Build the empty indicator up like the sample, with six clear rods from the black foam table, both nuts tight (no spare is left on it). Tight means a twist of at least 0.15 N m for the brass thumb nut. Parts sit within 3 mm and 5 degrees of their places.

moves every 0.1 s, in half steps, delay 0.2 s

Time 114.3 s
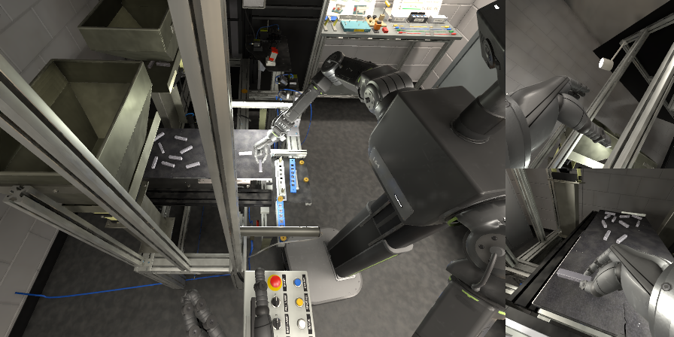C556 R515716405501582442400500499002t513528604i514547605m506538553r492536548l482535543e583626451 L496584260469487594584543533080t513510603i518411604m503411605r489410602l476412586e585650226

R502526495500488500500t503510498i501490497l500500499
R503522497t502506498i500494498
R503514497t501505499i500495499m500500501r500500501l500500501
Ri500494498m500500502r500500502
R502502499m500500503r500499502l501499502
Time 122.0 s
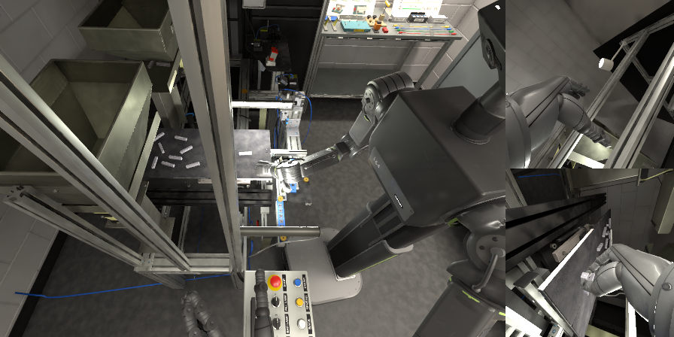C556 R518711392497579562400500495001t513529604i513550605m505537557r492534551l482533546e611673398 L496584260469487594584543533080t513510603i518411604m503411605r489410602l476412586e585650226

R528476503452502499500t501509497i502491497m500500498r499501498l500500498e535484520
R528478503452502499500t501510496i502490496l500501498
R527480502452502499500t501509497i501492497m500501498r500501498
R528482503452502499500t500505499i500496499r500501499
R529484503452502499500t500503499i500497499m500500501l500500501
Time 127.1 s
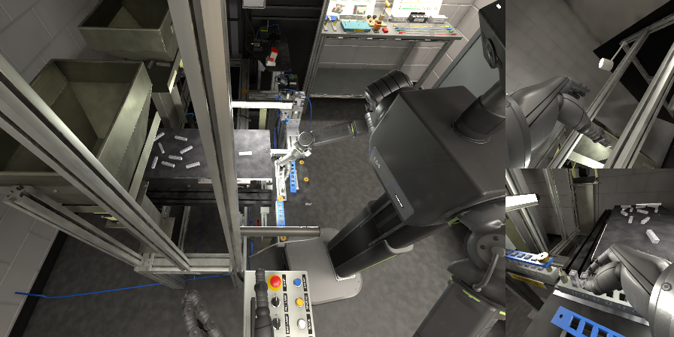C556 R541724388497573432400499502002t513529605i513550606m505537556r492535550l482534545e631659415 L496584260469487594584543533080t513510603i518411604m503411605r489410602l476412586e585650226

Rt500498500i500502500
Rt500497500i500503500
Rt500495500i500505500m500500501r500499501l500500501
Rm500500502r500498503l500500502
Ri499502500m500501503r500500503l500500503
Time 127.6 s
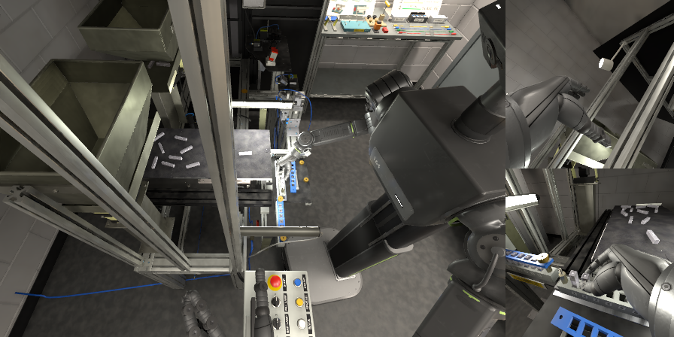C556 R541724388497573432400498502008t513525605i513554606m505537556r492536549l482534545e631659415 L496584260469487594584543533080t513510603i518411604m503411605r489410602l476412586e585650226

Rm500501503r500501503
R503492501m500500502r500500503
R503480501m500500502l500500501
R494464502500502500500l500500501
R483450505500506500500r500499501l501499502
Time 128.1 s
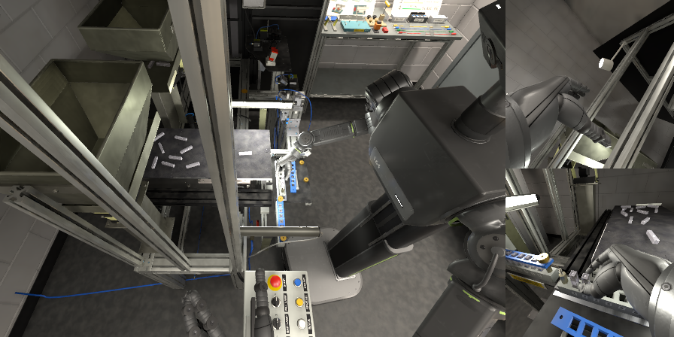C556 R541723388497573432400498502011t513523605i513556606m506537560r492535554l482534548e631658415 L496584260469487594584543533080t513510603i518411604m503411605r489410602l476412586e585650226

R458446509501516497500m500500501r500499501
R426452515503526497500
R399460519507536495500e457532490
R381466521507544495500m500499501
R373470524508548494500
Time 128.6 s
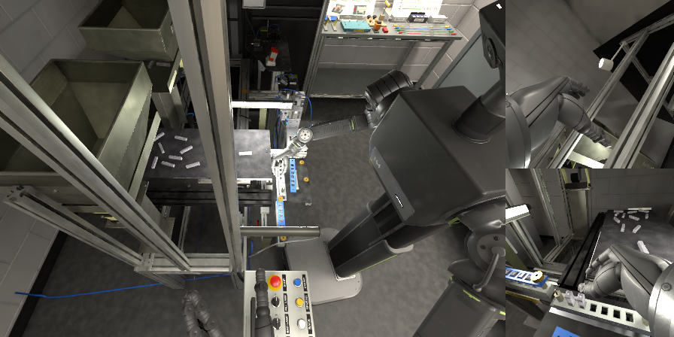C556 R529714391490575434401501516011t513523605i513556606m506537561r492534555l482533550e628658418 L496584260469487594584543533080t513510603i518411604m503411605r489410602l476412586e585650226

R371474523508548494500
R371478525508548494500
R371482523508548494500e394556421
R371486523508550494500e386542432
R371490523508550494500e379528448
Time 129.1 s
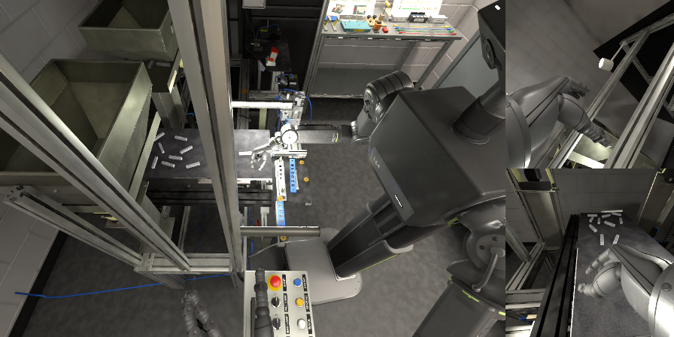C556 R503709395473578444412503547011t513523605i513556606m506537562r492534555l482533550e612670406 L496584260469487594584543533080t513510603i518411604m503411605r489410602l476412586e585650226

R370494521508550494500e375516458
R368498522510548493500e369506463
R368500522510548493500e363496465
R368504522510548493500e358484468
R372506522508548494500e358472468
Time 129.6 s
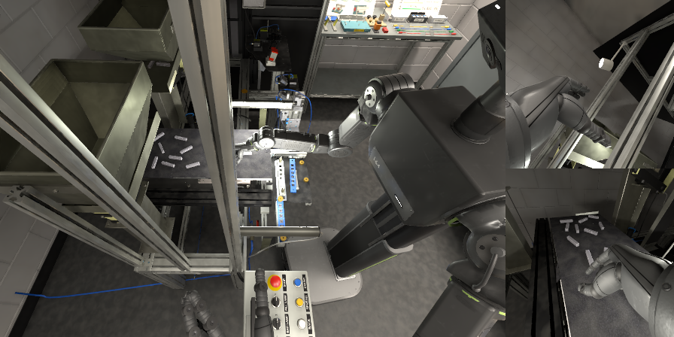C556 R476709400461583459432504573011t513523605i513556606m506537562r492534555l482533550e588674397 L496584260469487594584543534080t513510603i518411604m503411605r489410602l476412586e585650226

R378508520509544496500e359460471
R391508519509540496500e366450473
R402508516509536496500e376444471
R421510514507530495500
R437512510505524496500
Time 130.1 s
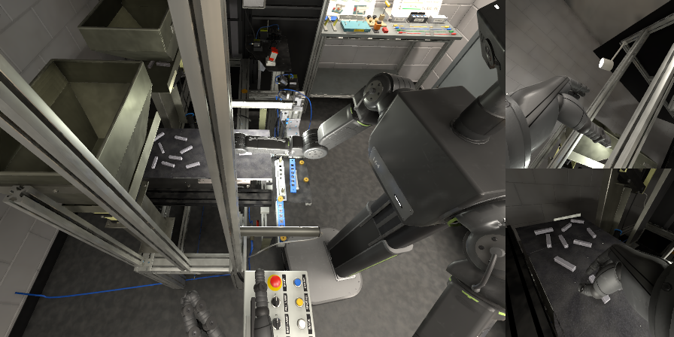C556 R452711405454585476455501589011t513523605i513556606m506537562r492534555l482533550e561666392 L496584260469487594584543534080t513510603i518411604m503411605r489410602l476412586e585650226

R459514505503516497500
R477514501
R494512501
R500508500
hold
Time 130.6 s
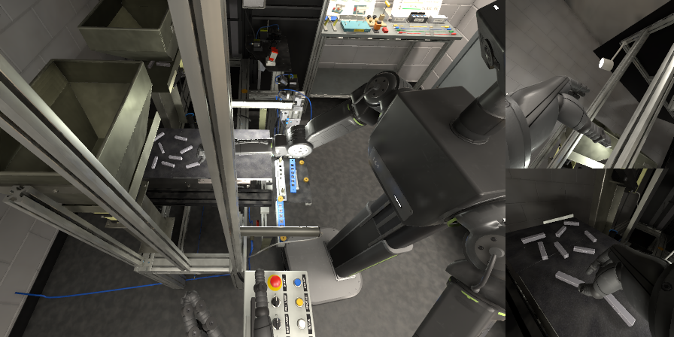C556 R445714406454587481463500593011t513523605i513556606m506537562r492534555l482533550e548659388 L496584260469487594584543533080t513510603i518411604m503411605r489410602l476412586e585650226

hold
hold
hold
R497504499500502500500
R495512498
R490522498500504500500
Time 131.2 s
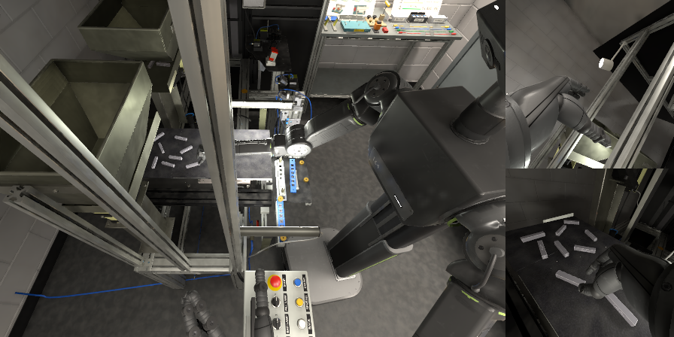C556 R444715406454587482464500593011t513523605i513556606m506537562r492534555l482533550e547658388 L496584260469487594584543533080t513510603i518411604m503411605r489410602l476412586e585650226

R490526498
R495524498
R499518498t500504500i500496500
Rt500506500i501493500
R504504500i501493500
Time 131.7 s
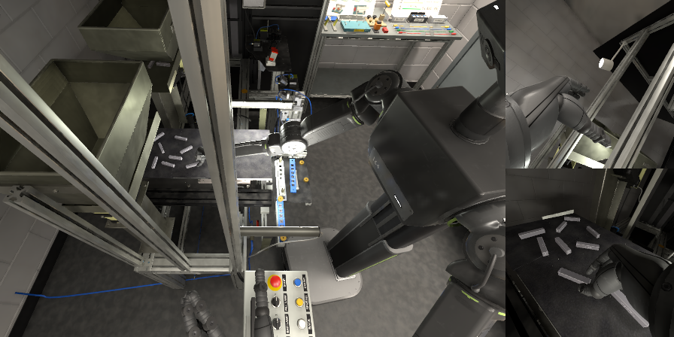C556 R442720405453587482465500594010t513523605i513555606m506537562r492534555l482533550e541652386 L496584260469487594584543533080t513510603i518411604m503411605r489410602l476412586e585650226

Rt500505500i501493500
Rt500505500i501493500
Rt500504498i501495498
Rt500509497i501491496m500500498r500500498l500500499
R503500501t500513495i502487494m500500497l500500498
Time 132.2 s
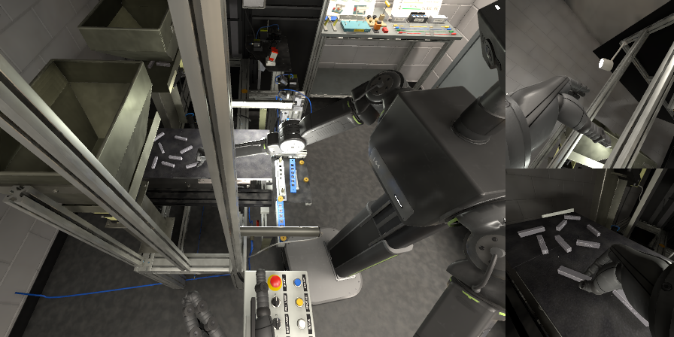C556 R443720405453587482465500594002t513528605i514548606m506537562r492534555l482533550e540651386 L496584260469487594584543533080t513510603i518411604m503411605r489410602l476412586e585650226

Ri502488495r500500497
Rm500500497l500500498
Rr500500498l501500498
R503494503m500500497r500500498
R503482501r500500498l500500498
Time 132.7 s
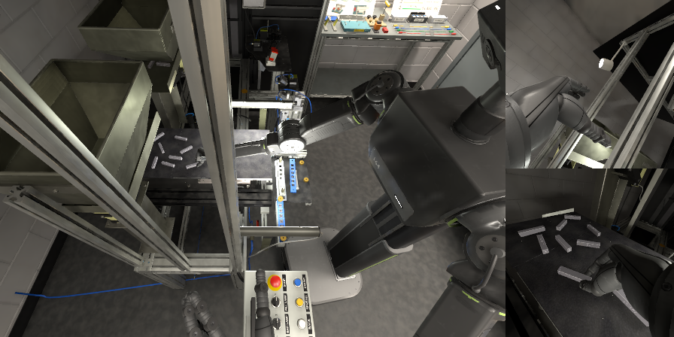C556 R442720405453587482465500594001t513528604i514548605m506537558r492534552l482533547e540651386 L496584260469487594584543533080t513510603i518411604m503411605r489410602l476412586e585650226

R507474501501496502500t500511497i501490497m500500497r500500498
R515468500501488502500t501507498i501493498r500500498l500500498
R527472502500476500500i501494498r499501499l500501499
R536476502500466500500t501508498i501492497
R540482502500458500500t501509498i501491497m500501500
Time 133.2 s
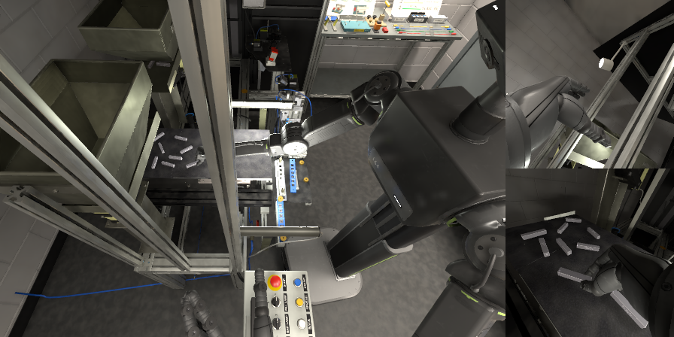C556 R444717405454587480461500592001t512529604i513548606m506537554r492534549l482533544e546657388 L496584260469487594584543533080t513510603i518411604m503411605r489410602l476412586e585650226

R542488501500454500500t502510497i502489497m500501499r500501499l500501499
R544492501501450502500t502512496i502488496
R544494501500450500500t502513496i502487495
R544496501498448501500m500500499r500501499
R544496501498450501500
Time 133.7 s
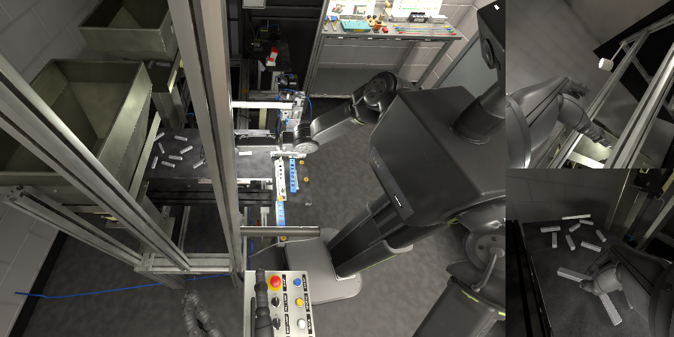C556 R453714405464587467432500574001t513529605i513548606m506538553r492535548l482535543e559664397 L496584260469487594584543533080t513510603i518411604m503411605r489410602l476412586e585650226

R544498501498450501500r500501499
R546498500498450501500
R544500501498450501500
R544500501498450501500
R544498501500450500500
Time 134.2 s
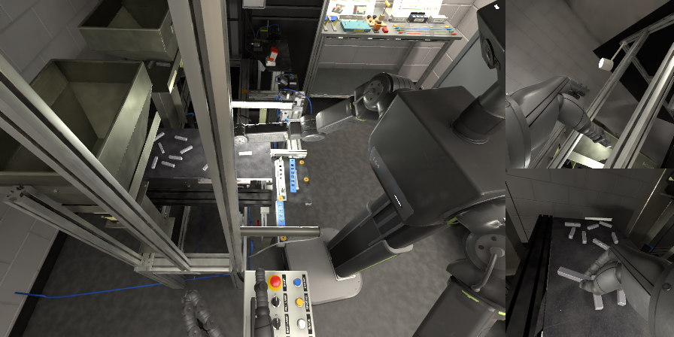C556 R461714404475587458413500550001t513529605i513548606m506538553r492536547l482535543e566662412 L496584260469487594584543533080t513510603i518411604m503411605r489410602l476412586e585650226

R544500501499450498500
R544500501499450498500
R544500501499450498500
R542500501498450501500
R542500501498450501500
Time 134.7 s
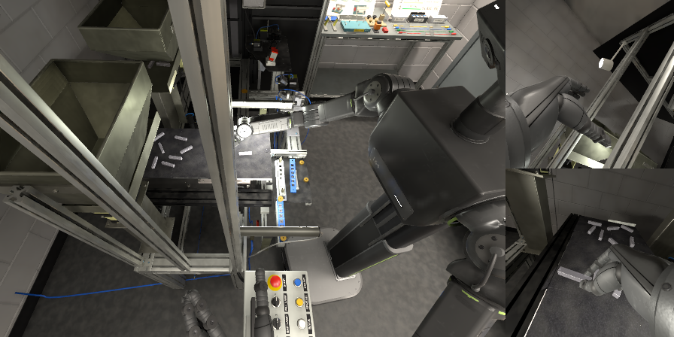C556 R470714404493587452401500514001t513529605i513548606m506538553r492536547l482535543e568657422 L496584260469487594584543533080t513510603i518411604m503411605r489410602l476412586e585650226

R542500501498450501500
R543500499499450498500
R542500497499450498500
R542500497500450500500
R540500498500452500500
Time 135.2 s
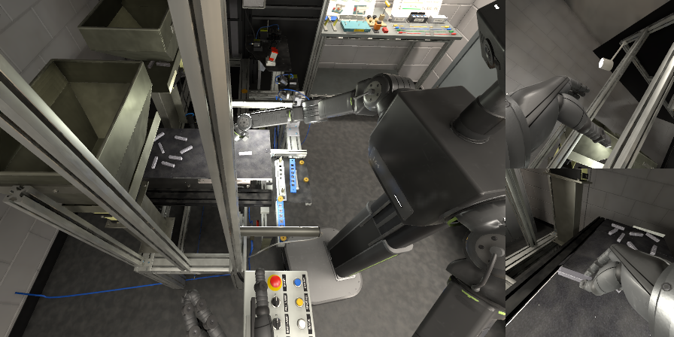C556 R479715404510587452402500480001t513529605i513548606m506538553r492536547l482535543e568655424 L496584260469487594584543533080t513510603i518411604m503411605r489410602l476412586e585650226

R539502499500454500500
R536504498500460500500
R532506497500464500500
R525514498499472498500t501511496i502490496
R517524499499482498500t501507498i501493498
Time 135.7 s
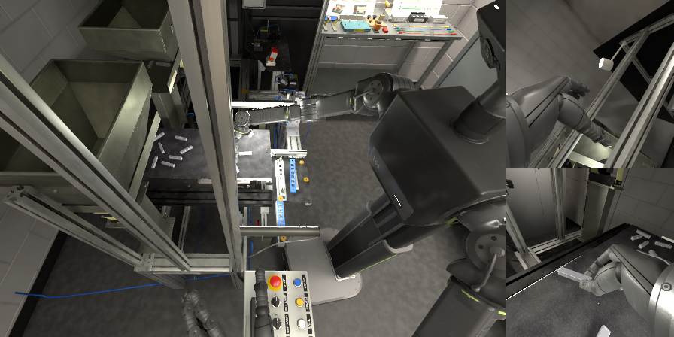C556 R486716404523587457412500453001t513529605i513548606m506538553r492536547l482535543e565654424 L496584260469487594584543533080t513510603i518411604m503411605r489410602l476412586e585650226

R510526498500490500500t501506498i501494498m500500501r500500501l500500501
R506524499m500499502r500499502
R504514498
Rm500500502l501499501
hold
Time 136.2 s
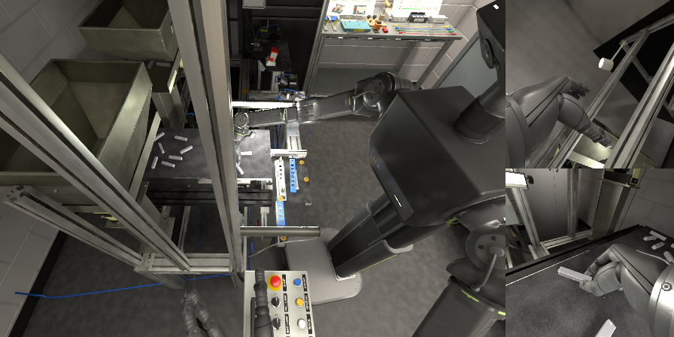C556 R488720404526587458415500448002t513528605i513548606m506537555r492535549l482535544e561654421 L496584260469487594584543533080t513510603i518411604m503411605r489410602l476412586e585650226

Rt500508498i501493498
Rt500509497i501491497
Rt501510497i502490497m500500499r500501499l500501499
Rt500508498i501492498
Rt500502499i500497499r500500499l500500499
R504498498t500499500i500501500m500500501r500499501l500499501
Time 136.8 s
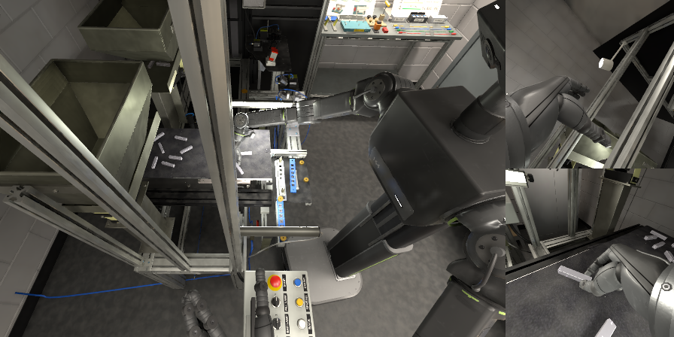C556 R488720404526587458415500448002t513529604i514548606m506537555r492536549l482535544e561654421 L496584260469487594584543533080t513510603i518411604m503411605r489410602l476412586e585650226

Rt500499500i500502500m500500501
Rt500498500i500503500
R503498501t500498500i499503500
Rt500494500i499507500m500500501r500500501
Rt500494500i499508499m500499503r500499502l500500501
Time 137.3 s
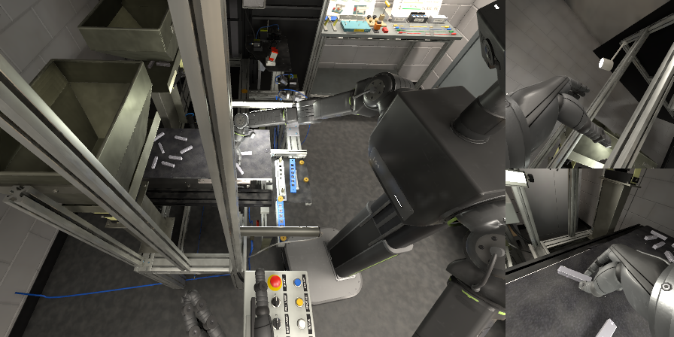C556 R488720404526587458415500448005t513526604i513551606m506537556r492535550l482534545e561654421 L496584260469487594584543533080t513510603i518411604m503411605r489410602l476412586e585650226

Rt499496500i499507499m500499503r500498503
Rt499500500m499499503l500500501
R502492499i500499500m499499503r500500502l500500501
R502480499m500500502r500500502l500500501
R504468498505500502500t500501500m500500502l500500501
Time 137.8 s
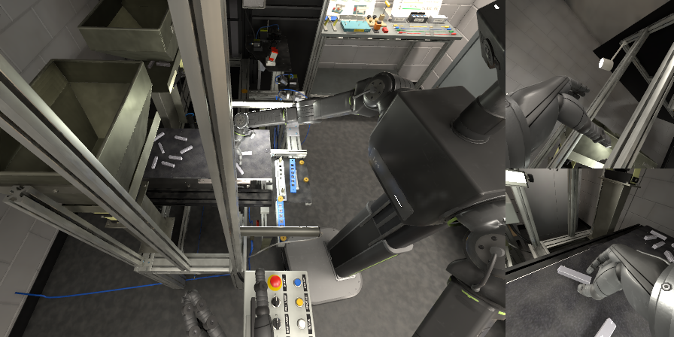C556 R488720404526587458415500448013t513522605i512558605m505536560r492533553l482534546e561654421 L496584260469487594584543533080t513510603i518411604m503411605r489410602l476412586e585650226

R507462495511500506500l500500501
R510462489521500513500r500501502l501499503
R513466484530498520500m500501501e553488547
R515470478536498524500
R516472476539498525500
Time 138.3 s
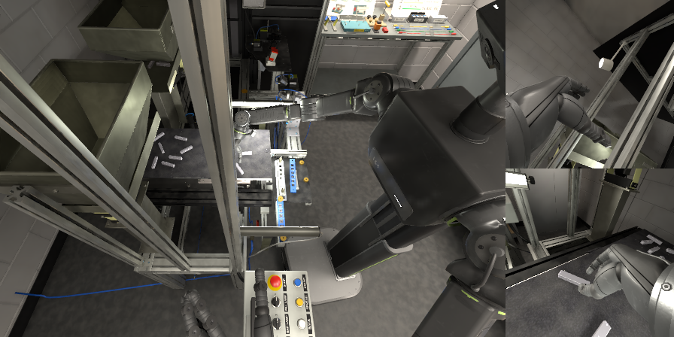C556 R488715403522591465415501448011t512522605i512557605m505536561r492533555l482533549e569653427 L496584260469487594584543533080t513510603i518411604m503411605r489410602l476412586e585650226

R517474473542500526500
R517476473542500526500
R517480473542500526500
R516484476540498526500
R516488476540498526500
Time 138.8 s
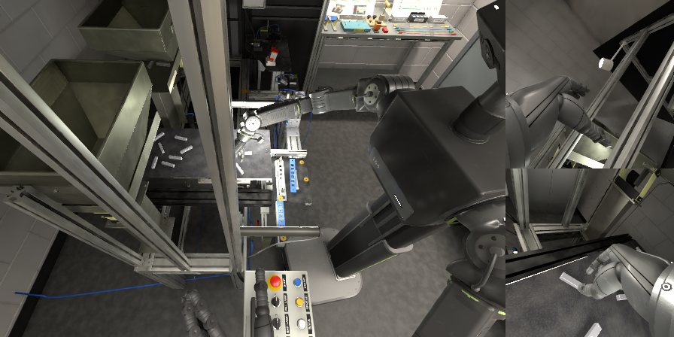C556 R491710399505600495415501448012t512522605i512557605m505537562r492534556l482533550e577649435 L496584260469487594584543533080t513510603i518411604m503411605r489410602l476412586e585650226

R516492476542498527500
R516496476542500527500
R516500476542500527500
R515504478542500527500
R515506478544500527500
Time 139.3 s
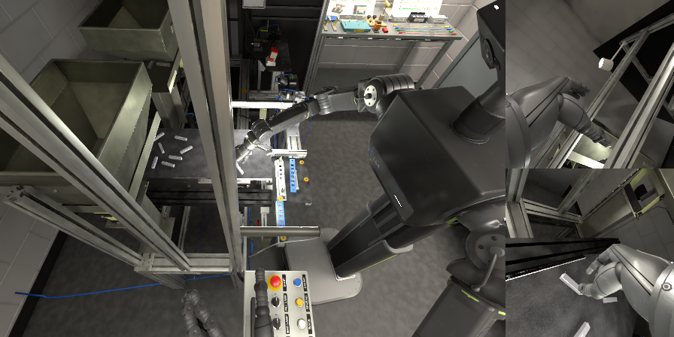C556 R493709396486596523415501447012t513522605i512557605m505537562r492534556l482533550e583653433 L496584260469487594584543533080t513510603i518411604m503411605r489410602l476412586e585650226

R515510478542500526500
R514512481542500526500
R512512482538500523500
R513512484533500521500
R510512487527500517500
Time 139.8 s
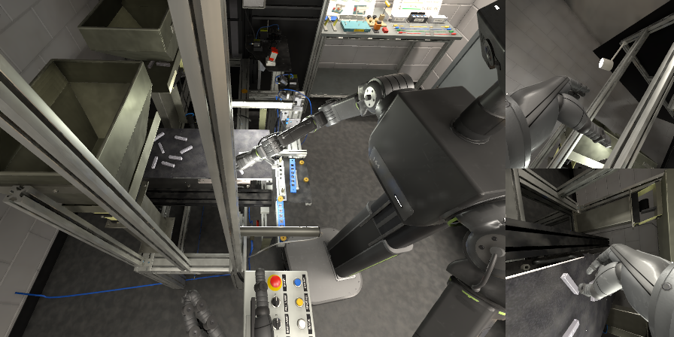C556 R495710392470582548415500447012t513522605i512557605m505537562r492534556l482533550e589662424 L496584260469487594584543533080t513510603i518411604m503411605r489410602l476412586e585650226

R509514490523500514500
R506516493517500510500
R505518496
R504514498
hold
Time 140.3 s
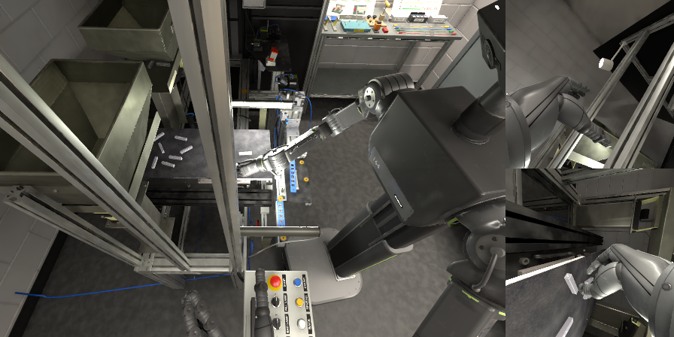C556 R496712391464572560415501447012t513522605i512557605m505537562r492534556l482533550e592666418 L496584260469487594584543533080t513510603i518411604m503411605r489410602l476412586e585650226

R503504501
hold
hold
hold
R499506507500498500500
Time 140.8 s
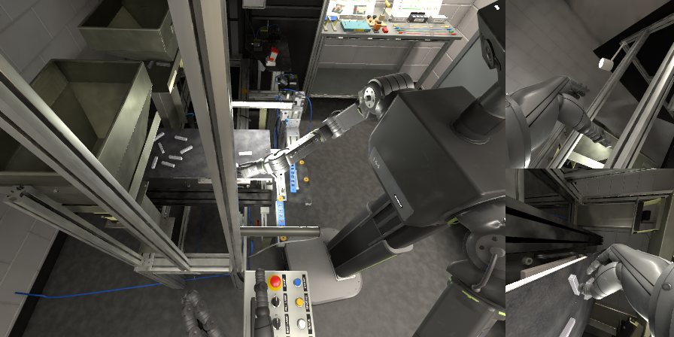C556 R496714391463571560415501447012t513522605i512557605m505537562r492534556l482533550e592667417 L496584260469487594584543533080t513510603i518411604m503411605r489410602l476412586e585650226

R497514512
R494524516
R494530516499498503500
R497530512
R499522507t500503500i500499500
R502514504t500505500i500496501
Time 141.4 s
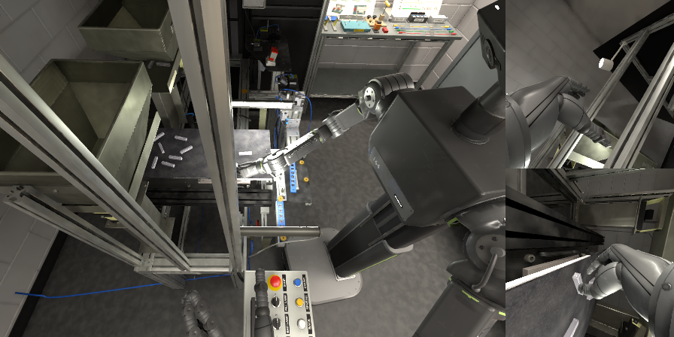C556 R494719393462571560416500446012t513522605i512557605m505537562r492534556l482533550e592667417 L496584260469487594584543533080t513510603i518411604m503411605r489410602l476412586e585650226

R501508502t500505500
Rt500505500i501495500
Rt500505500i501493500
Rt500505500i501493500
Rt500502500
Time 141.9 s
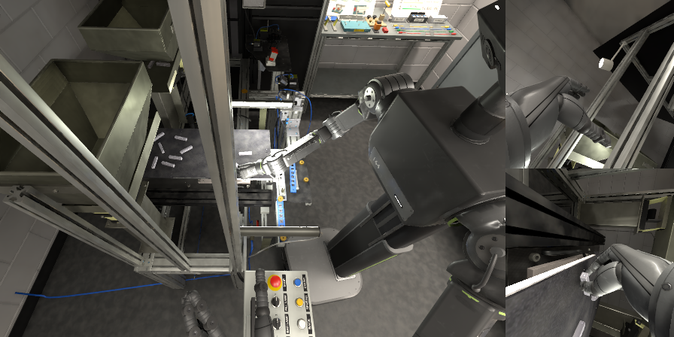C556 R494721393462571560416500446004t512528605i513552606m505537562r492534556l482533550e592667416 L496584260469487594584543533080t513510603i518411604m503411605r489410602l476412586e585650226

Rt501505498i501494497r500500499
Rt501510496i502490495m500500498r500500497l500500498
R503494501t501514495i502487495m500500497
R503480501t501509497i502491497
R505462502497500497500t501505498i501494498m500500497r500500498l501500498
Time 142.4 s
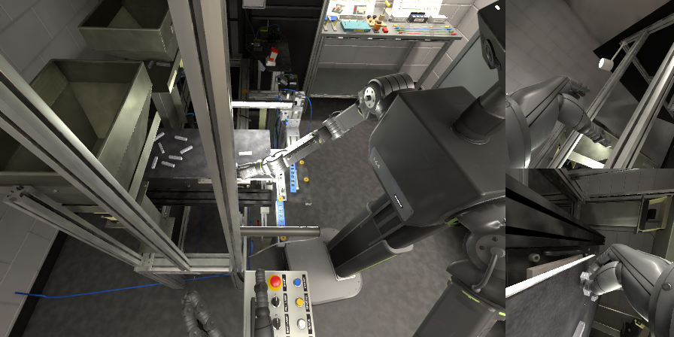C556 R494721393462571560416500446000t513530604i513550605m505537561r492534554l482533548e592667416 L496584260469487594584543533080t513510603i518411604m503411605r489410602l476412586e585650226

R512448502489502496500r500500498
R523444503480506493500m500500497r500500498
R534450503468510492500t501507498r500501498l500501499
R543458503460512489500t501508498i501493498m500500498
R547466504456514489500t501510498i501492498m500500498r499501498l500501499
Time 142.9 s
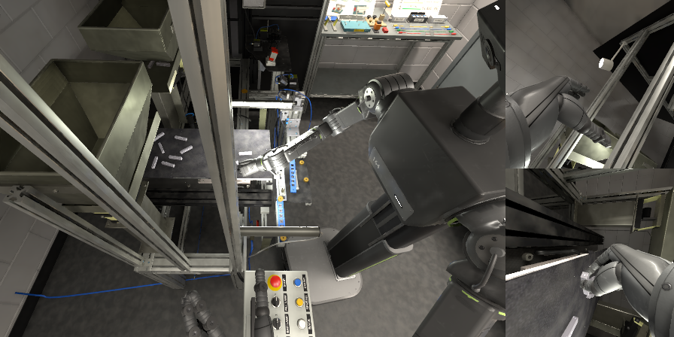C556 R497712393465577554414498448001t513529604i513549605m505537557r492534551l483533546e594664422 L496584260469487594584543533080t513510603i518411604m503411605r489410602l476412586e585650226

R548472505455514487500t501510497i501491497m500500498r499500498l500500498
R548478505452514486500t501511496i502489496m500500498l500500498
R548480505452514486500t501512496i502487496m500501498r500501498
R550482505452514486500l500501499
R551482506453514488500
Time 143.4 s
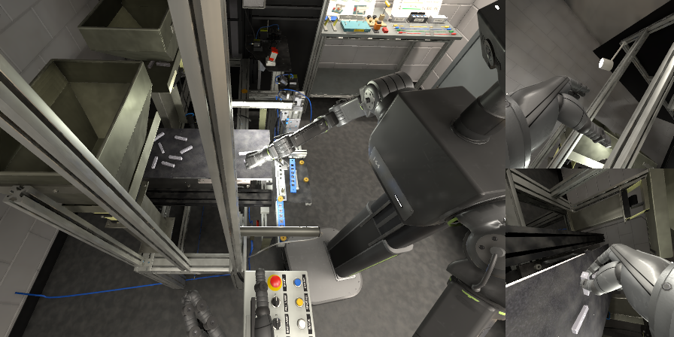C556 R506708394476591533410492457001t513530604i513549605m506537554r491534549l482534544e600658430 L496584260469487594584543533080t513510603i518411604m503411605r489410602l476412586e585650226

R551484506453514488500i502488495r500501499
R551486506453514488500
R551488506452514486500
R549490507452514486500t502510497i502490497
R549492507452514486500t501509497i501491497
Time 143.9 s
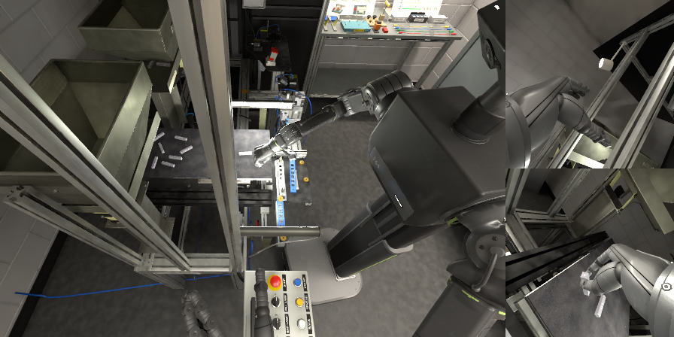C556 R517705394488599500405488471001t512530604i513549605m506538553r492536547l482535543e608650437 L496584260469487594584543533080t513510603i518411604m503411605r489410602l476412586e585650226

R549496507452514486500t501508498i501492498
R551498506452516486500t501506498i501495498m500499501r500500501
R551500506454514485500m500499502r500499501l500500501
R553500506452514486500r500499502
R553502506453514488500m500500502l500499502
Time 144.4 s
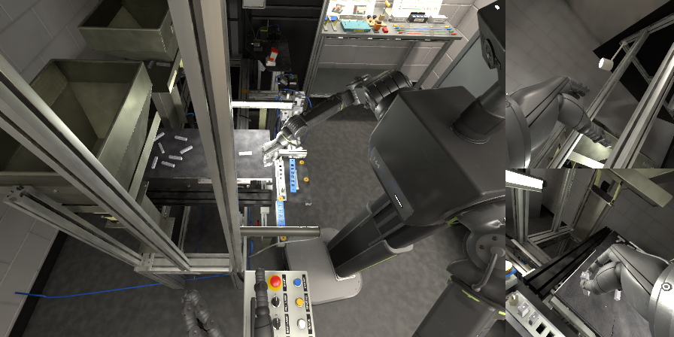C556 R527704394496595469402491484001t513530604i513550605m506537554r492536548l482535543e614640443 L496584260469487594584543533080t513510603i518411604m503411605r489410602l476412586e585650226

R552506504453514488500
R549512503455514487500
R545518504457514486500e359388552
R541528509462514488500
R533542512470510491500
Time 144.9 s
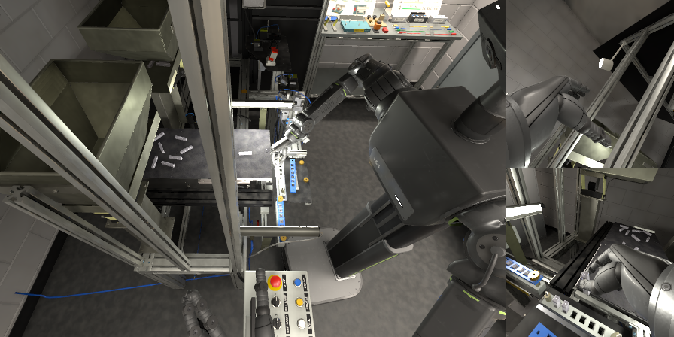C556 R536704393500582443400496494001t513530604i514550605m506537556r492535549l482534545e603621454 L496584260469487594584544533080t513510603i518411604m503411605r489410602l476412586e585650226

R527550508480506493500
R519554503
R512548497495500498500i501492498
R505536496t501508498i501491498m500500499l501501499
R501524497t501509497i501490497r500500499
